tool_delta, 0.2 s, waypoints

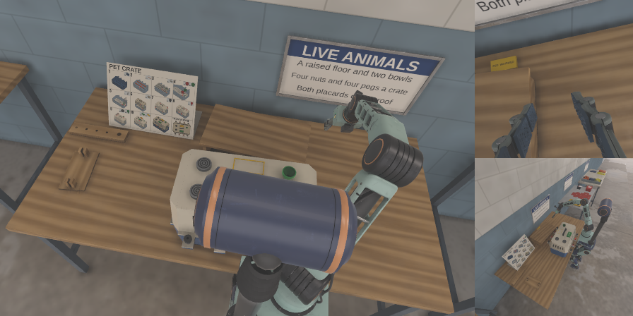R 438 922 828, 5 88 46, 99 0 -10, 54. Base. Camera 1192, 4 81 58, 100 -5 0

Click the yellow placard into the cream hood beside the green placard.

R516482520500500500500 B500500500
